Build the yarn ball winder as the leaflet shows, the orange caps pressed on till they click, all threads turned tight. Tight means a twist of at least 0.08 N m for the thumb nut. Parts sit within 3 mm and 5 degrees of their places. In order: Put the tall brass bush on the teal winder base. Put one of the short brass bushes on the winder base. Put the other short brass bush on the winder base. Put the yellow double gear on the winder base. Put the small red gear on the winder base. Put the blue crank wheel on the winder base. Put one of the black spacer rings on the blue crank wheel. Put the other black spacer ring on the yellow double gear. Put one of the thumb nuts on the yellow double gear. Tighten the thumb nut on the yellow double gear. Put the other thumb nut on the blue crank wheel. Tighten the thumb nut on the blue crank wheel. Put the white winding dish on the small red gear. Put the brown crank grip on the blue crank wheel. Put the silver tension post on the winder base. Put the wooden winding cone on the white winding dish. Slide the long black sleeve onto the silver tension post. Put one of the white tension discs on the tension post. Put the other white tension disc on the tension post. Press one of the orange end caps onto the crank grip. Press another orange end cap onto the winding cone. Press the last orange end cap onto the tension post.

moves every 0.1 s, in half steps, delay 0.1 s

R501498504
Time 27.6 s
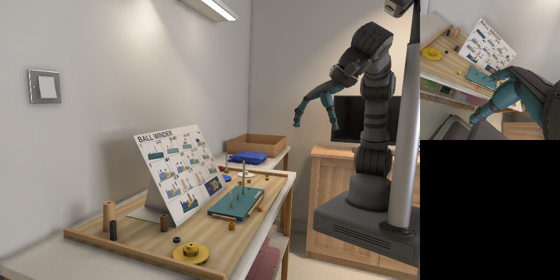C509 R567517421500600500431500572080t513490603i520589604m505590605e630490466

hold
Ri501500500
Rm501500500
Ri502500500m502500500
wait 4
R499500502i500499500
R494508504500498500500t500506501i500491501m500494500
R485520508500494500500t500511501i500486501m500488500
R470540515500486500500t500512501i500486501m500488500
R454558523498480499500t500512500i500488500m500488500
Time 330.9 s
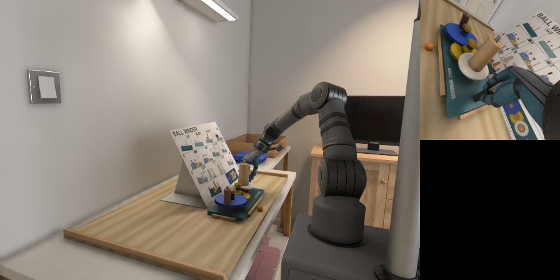C509 R541579517499600490404496473010t512528605i520550606m505552605e592500466

Rt500499500i500502500m500502500
Rt500499499i500502500m500503500
Rt500498500i500503500m500503500
Rt501491499i500509499m500508500
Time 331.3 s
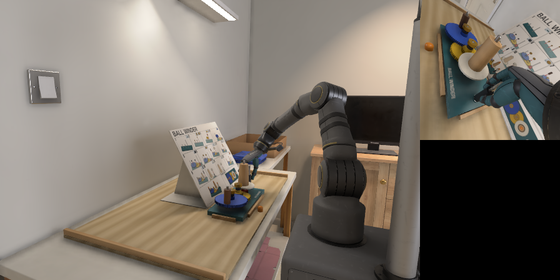C509 R541579517499600490404496473015t512526605i520553606m505554605e592500466

Rt501490500i500510500m500509500
Ri500508500m500507500
Rt500496500m500503500
hold
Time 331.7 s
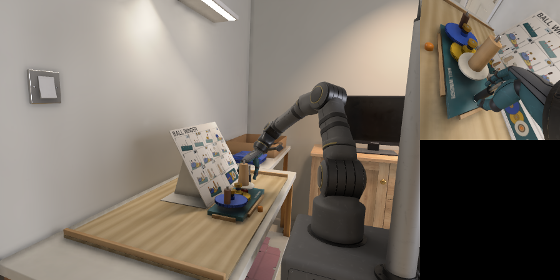C509 R541579517499600490404496473034t513516605i520563606m505563605e592500466

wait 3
R500492500
R500480500
R500462500
R498442499
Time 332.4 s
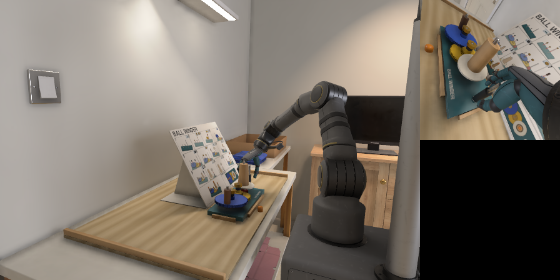C509 R541577517499600491404496473034t513516604i520563606m505563605e592500465

R497424501
R496416501
R471430499492508493500
R430458495477526480500
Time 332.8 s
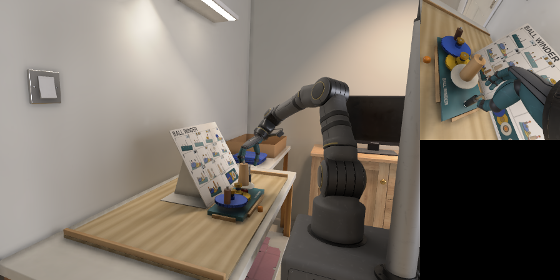C509 R541563517499600491404497474034t513516604i520563606m505563605e591497461

R398486495466540470500
R389502497463544466500
R406504498467538472500
R433504499477528480500
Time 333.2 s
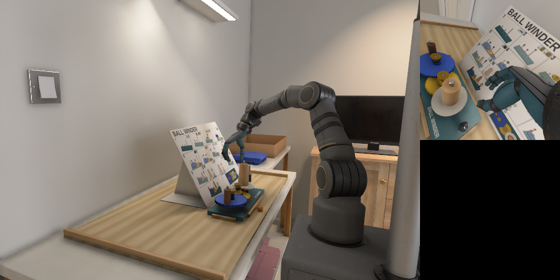C509 R524560515513594469401512496034t513516604i520563606m505563605e584500466

R461502497487516489500
hold
hold
R499500502
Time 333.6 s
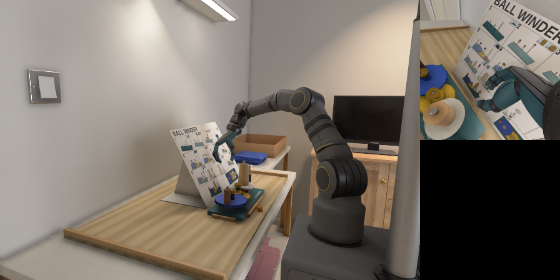C509 R517560515516590460402519504034t513516604i520563606m505563605e577504470

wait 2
B500498500
B500492500
B500482500
B500472500
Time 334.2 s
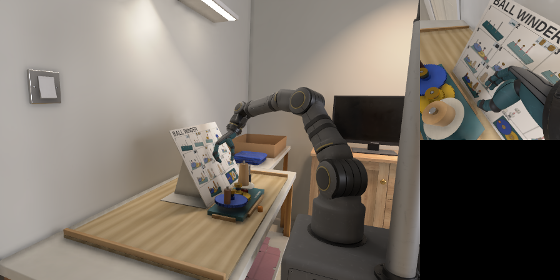C509 R517560516516590460402519504034t513516604i520563606m505563605e578504471

B501463499
B501455499
B501447500
B501441500
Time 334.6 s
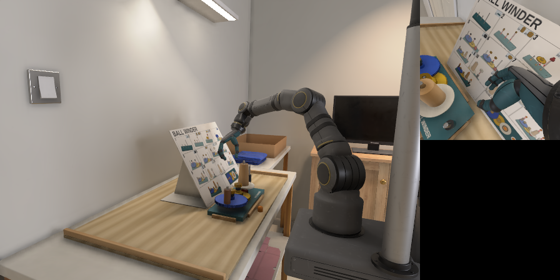C509 R524560529516590460402519504034t513516604i520563606m505563605e584504485

B501436499
B501432499
B501429499
B501429499
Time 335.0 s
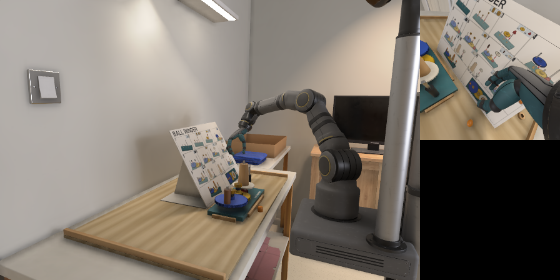C509 R535560554516590460402519504034t513516604i520563606m505563605e595504509

B501429500
B501431500
B500434499
B500438499
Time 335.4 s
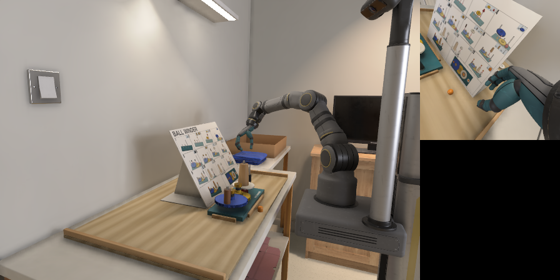C509 R547561581516590460402519504034t513516604i520563606m505563605e607504536

B501444500
B501451500
B501459499
B500467499
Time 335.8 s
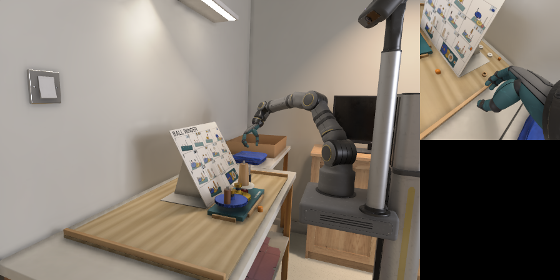C509 R557561603516590460402519505034t513516604i520563606m505563605e618504558

B500477500
B500487500
hold
hold
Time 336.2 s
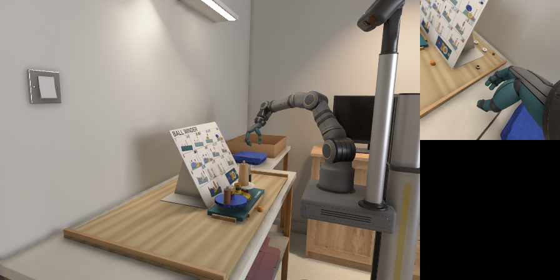C509 R562561613515590460402519505034t513516604i520563606m505563605e622504568

hold
hold
R491500495496504499500
R480498489491508497500
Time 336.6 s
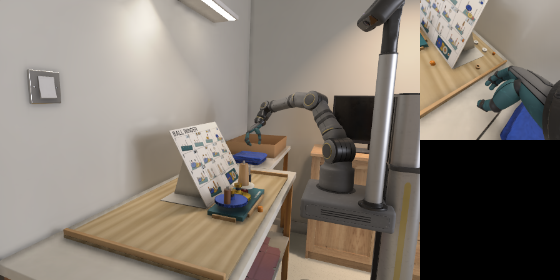C509 R562561613515590460402519505034t513516604i520563606m505563605e622504568

R461496477479518495500
R444496466468526494500
R423496453457536490500
R410496447451542488500
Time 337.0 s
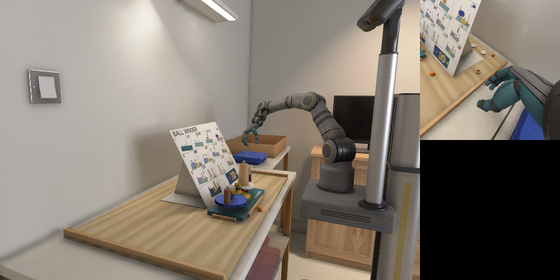C509 R556560609514585448403523512034t513516604i520563606m505563605e619506568

R404496440448546487500
R404496440447548489500
R415496444451544490500
R427496452459536490500
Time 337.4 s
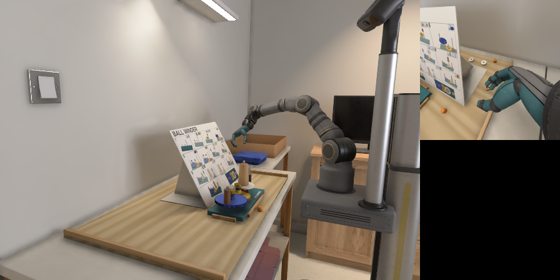C509 R538558597502563422412538528034t513516604i520563606m505563605e613509569

R448498466470526494500
R467498478480518496500
R484498490
hold
